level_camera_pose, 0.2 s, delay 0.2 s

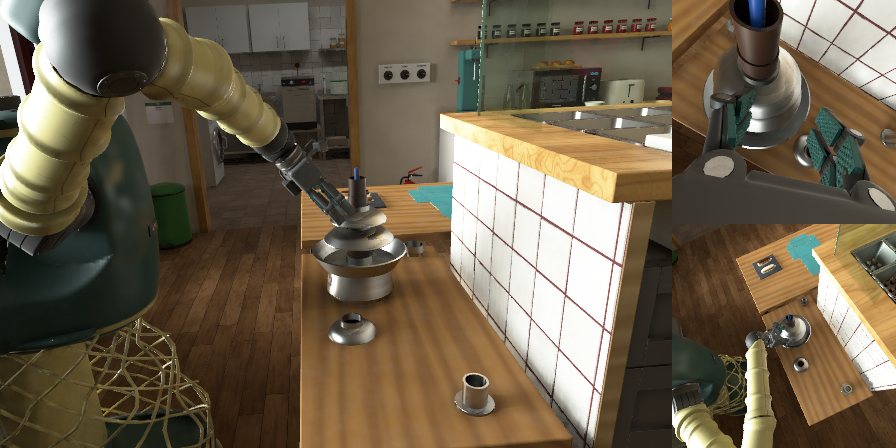R -12 303 1006, 58 79 21, 33 0 -94, 74. Camera 541, -1 32 95, 100 4 0
R497576502558579521533500406074

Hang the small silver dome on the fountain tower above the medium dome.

R500591481555583512520500402071
